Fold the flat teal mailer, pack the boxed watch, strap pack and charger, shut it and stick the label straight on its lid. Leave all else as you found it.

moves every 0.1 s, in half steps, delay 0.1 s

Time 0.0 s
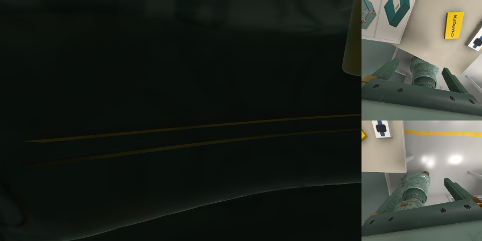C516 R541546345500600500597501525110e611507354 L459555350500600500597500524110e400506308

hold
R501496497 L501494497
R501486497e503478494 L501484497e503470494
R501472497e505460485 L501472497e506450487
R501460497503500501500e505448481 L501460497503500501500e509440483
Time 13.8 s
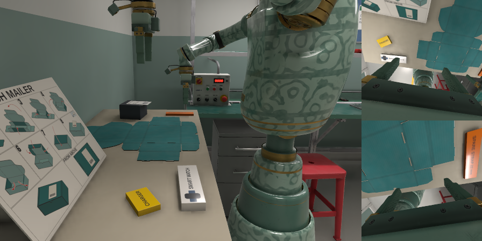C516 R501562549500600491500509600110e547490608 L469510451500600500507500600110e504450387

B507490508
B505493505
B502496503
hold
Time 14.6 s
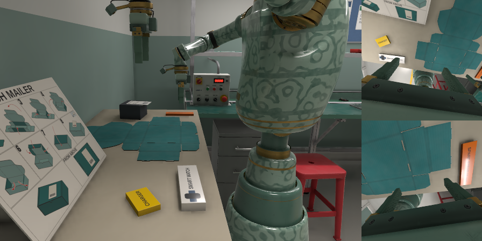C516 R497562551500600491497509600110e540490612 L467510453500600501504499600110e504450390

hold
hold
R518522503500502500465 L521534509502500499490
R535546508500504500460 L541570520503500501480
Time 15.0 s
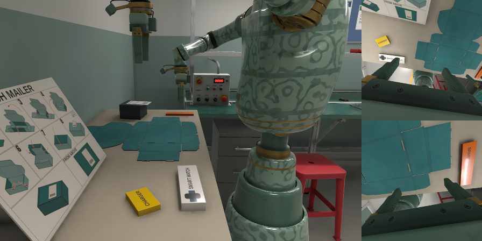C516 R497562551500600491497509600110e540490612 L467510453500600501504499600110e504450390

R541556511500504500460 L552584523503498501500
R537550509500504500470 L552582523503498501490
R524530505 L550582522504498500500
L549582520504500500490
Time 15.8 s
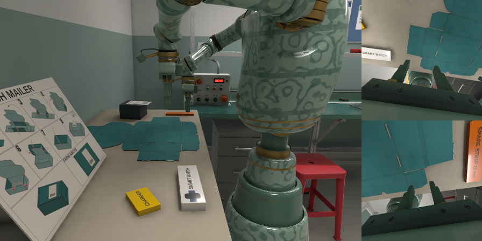C516 R505574554500600491500509600040e546494613 L487545462499600504502496600060e500468391

L549582520
L549582520504500500490
L550582522504500500500
L547576521
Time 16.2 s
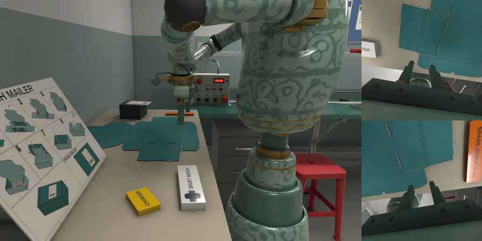C516 R505574554500600491500509600040e546494613 L498564467500600507501493600040e498481396

L530546513
hold
hold
hold
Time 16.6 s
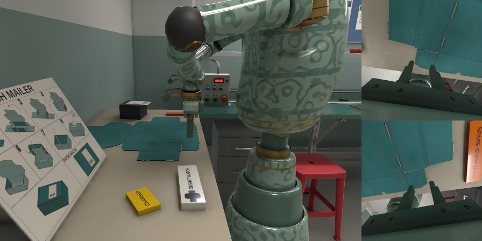C516 R505574554500600491500509600040e546494613 L505574470500600508501492600040e499490399

hold
hold
R499522498 L499524498
R498544497 L498548497
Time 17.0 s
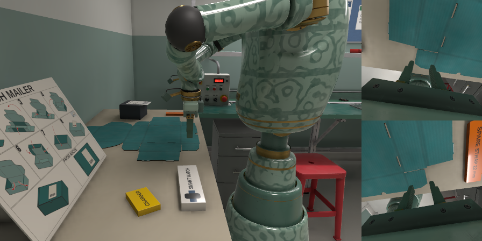C516 R505574554500600491500509600040e546494613 L504574470500600508501492600040e499490399

R498552497500502500500 L500558496502498499500
R498548497 L500554496
R498534497 L501538497
R500518500 L500520500
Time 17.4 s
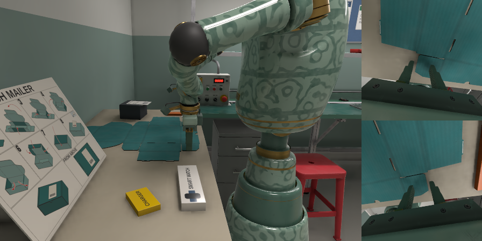C516 R505585553500600491501509600040e544499611 L504587469500600509500491600040e501497400

R500510500 L500512500
R502510499 L500512500
R500508500 L500514500
hold
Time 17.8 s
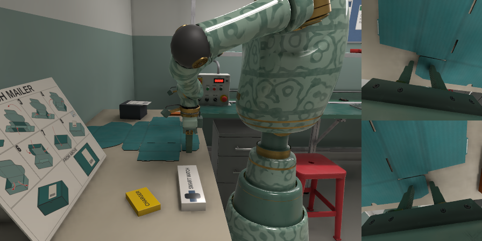C516 R505588553500600491501509600039e544501610 L504588469500600508500492600040e501499400

hold
R500502500 L500508500
R501504497 L501504502
R500504493 L502504508
R500504488 L503504512
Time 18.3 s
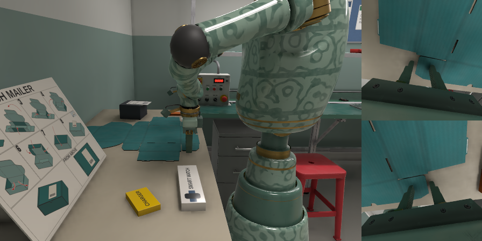C516 R505588553500600492501508600040e544501610 L504588469500600508500492600040e501499401

R502504483 L501504518
R501504481 L500504521
hold
R499502491 L501502509
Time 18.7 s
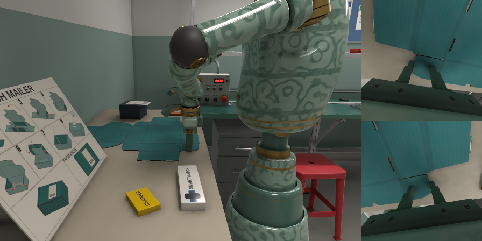C516 R505588551500600493501507600041e542502609 L504588471500600507500493600041e500499403

R499496491 L501496509
R499488491 L501490509
R500478488 L502478511
R502474487 L502472511
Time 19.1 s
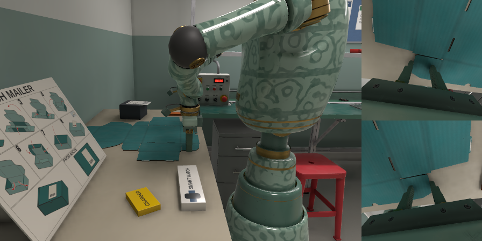C516 R505587551500600493501507600041e542502609 L504587471500600507500493600042e500499403

R502482487 L502480511
L501492509503500501500
hold
hold
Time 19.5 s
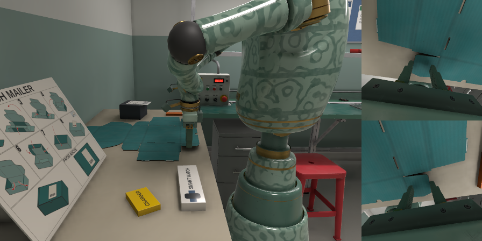C516 R505584550500600493501507600042e542500609 L504584472500600507500493600042e499497403

R502480483 L502480515
R501462474 L501462525
R501460465 L501458534
R500466463494500501500 L501464534
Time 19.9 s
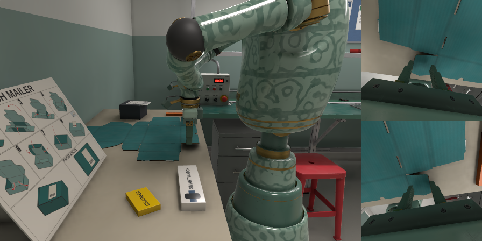C516 R505580549500600493502507600042e542499610 L504580473500600507500493600043e498494404

R499476487487500501500 L501474513512500500500
R499488514481500499500 L501486486521500500500
R501510534480500502500 L501510465521500500500
R504530535482500501500 L502532460519500501500
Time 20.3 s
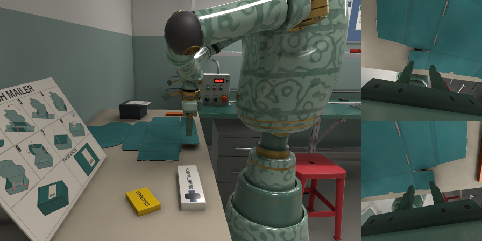C516 R505574547500599486502514599040e543496611 L504574475500599513500487599040e499492401

R503550526484500500500 L503550473516500500500
R500554512484500500500 L499554491516500500500
R500532493482500501500 L500534507518500499500
R500502479482500501500 L501504518517500502500
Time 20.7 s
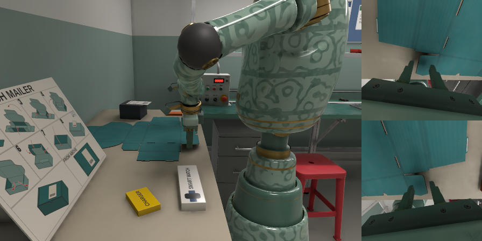C516 R505584552500597474502526596040e549497614 L504583470500597526500474597040e506500389

R501476474 L501474525510500501500
R502460471 L501458530504500500500
R500456463498500501500 L501456538
R498462457 L500464544
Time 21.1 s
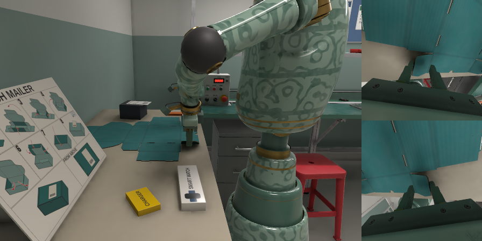C516 R505580547499594466502534594040e550497614 L504580474500594534500466594040e506500389

R499472450496500500500 L501470550504500500500
R500478444491500501500e474504487 L500476556509500499500
R499488443488500500500e476510486 L501488557512500500500
R500498440484500500500 L500500560516500500500
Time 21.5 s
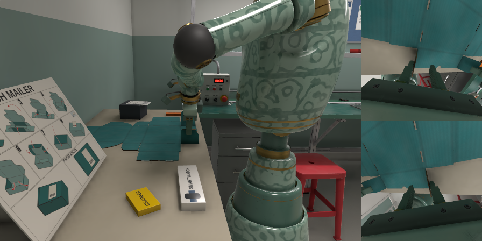C516 R505574537499593463502537593040e546497612 L504573485500593537500463593040e503499396

R500514444479500500500 L501516555519500501500
R500528452479500500500 L500528548522500501500
R501540462479500500500 L500540537523500500500
R500544472479500500500 L502544527522500501500
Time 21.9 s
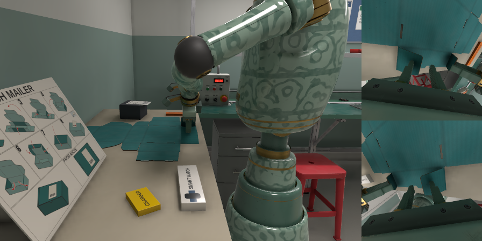C516 R504576525499587451502549587040e543503608 L504576497500587549500451587040e504506401

R501528486487500501500 L501528513514500501500
R502504499 L500504500503500501500
R500466516512500500500 L500468484488500500500e481464499
R497432534522500499500 L496432465477500500500e465430495
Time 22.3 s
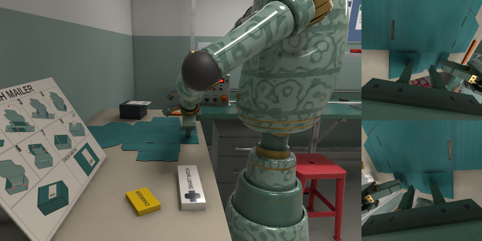C516 R504582522499582443501557582039e544507607 L504581500500582557500443582040e507512401

R488422555525500499500 L489422444475498501500e470418480
R480434569522500499500 L481434430478500499500
R470456580521500500500 L469456418481500499500
R460478587521500500500 L458480411481500499500
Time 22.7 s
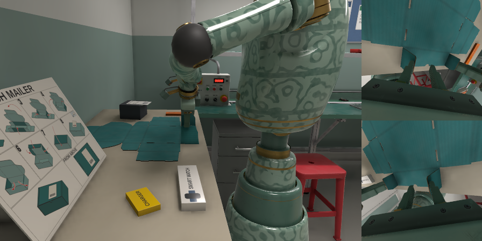C516 R502567533499590457502543590040e544496612 L502567490500590543500457590040e502496396

R453496591518500499500 L453496410481500499500
R453508591518500499500 L450508409481500499500
R452512590518500499500 L450512409481500499500
R451514588519500501500 L451514411481500499500
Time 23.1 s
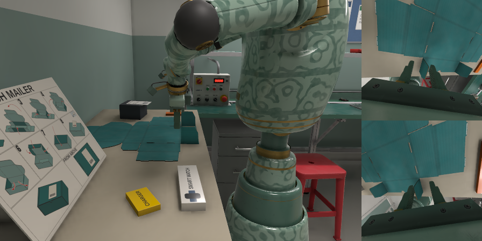C516 R493566552500595470502530595040e545491614 L492566470500595531500469595040e504488386

R454526584519500501500 L451526415479500500500
R459544577521500500500 L456544424479500500500
R468566557521500500500 L468566445481500499500
R479578535519500501500 L477578465482500501500
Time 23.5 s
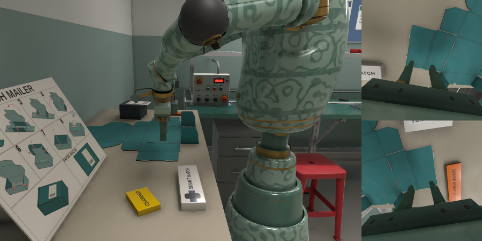C516 R483572570500599483502517598040e542492612 L482572452500599517500483599040e506487382

R490554515 L490552483
R498520504 L498518497
hold
L503498501
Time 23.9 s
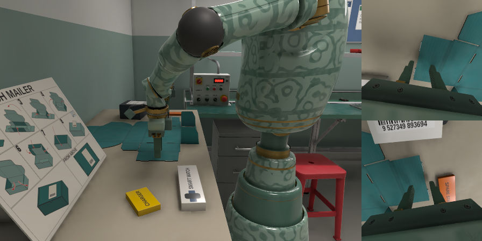C516 R479583575500600491502509600040e539497608 L478583448500600509500491600040e505492386

hold
hold
R498514497 L497514502
R495528491 L495528503
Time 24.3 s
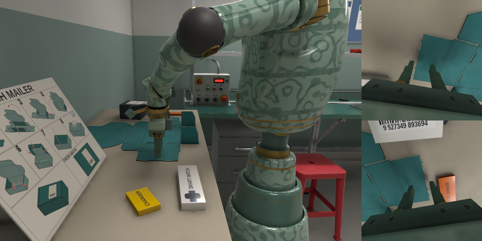C516 R479583575500600491502509600040e539497608 L479583448500600509500491600040e505492385

R496528493 L497528502
R498516497 L498516501
R501506495 L501506506
R501504490 L500504512
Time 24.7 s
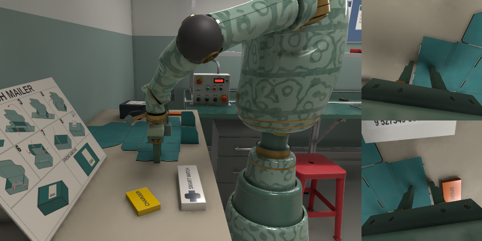C516 R479588573500600491502509600039e537500606 L478588448500600509500491600040e505495388

R500504484 L500504516
R500504479 L501504518
hold
R500502488 L500502507
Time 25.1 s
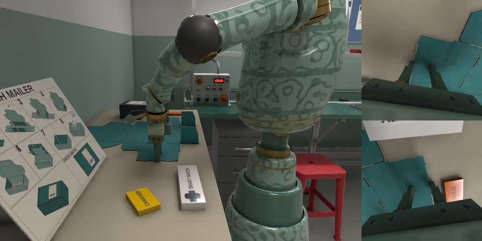C516 R479588572500600492502508600041e536500606 L478588450500600508500492600042e504495390

R500496488 L500496507
R500488488 L500488507
R500476488 L501476509
R501472486 L503470512
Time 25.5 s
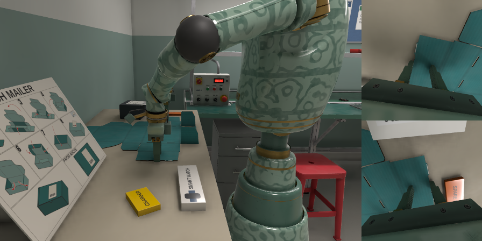C516 R479587572500600493502507600041e536500606 L477587450500600508500492600042e504495390

R499480487 L503478512
hold
hold
hold
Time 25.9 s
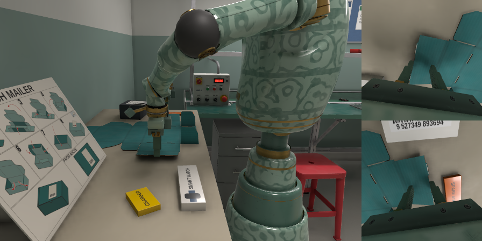C516 R479583571500600493502507600041e537498607 L478583451500600508500492600042e504493389

R500486484 L501484513
R501472478e496484505 L502472520
R501468474 L501468525e489478509
R501472469498500501500 L502472527500500500500
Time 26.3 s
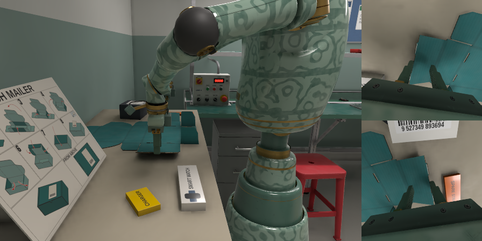C516 R479580570500600493502507600042e536497607 L478580452500600507500493600042e503491389

R499478466512500500500 L500476532488500500500
R500484463525498499500 L501482534477500500500
R500490463530498499500 L500488537469500499500
R499496462530500499500 L499494535468500500500
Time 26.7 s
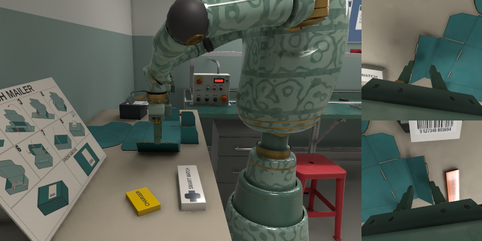C516 R479574565500600505502495600041e532495605 L478574456500600496500504600042e498485398

R498500464530500499500 L499498535469500502500
R497498467528498500500 L499498531471500503500
R498486485514498501500 L498486513484500500500
R494474501 L494472497
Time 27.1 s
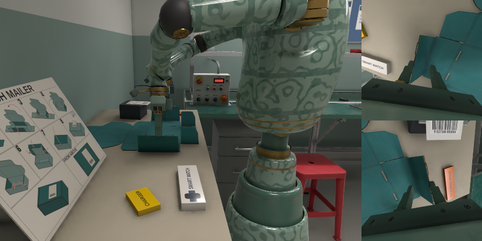C516 R479572559501595530502470595041e521495596 L478572463500596471500529596041e494482419

R463476500489498502500 L465474499512502500500
R432486486479498500500 L433486511522502501500
R415494480475500501500 L413496518526500501500
R413502481473500502500 L413502520526500501500
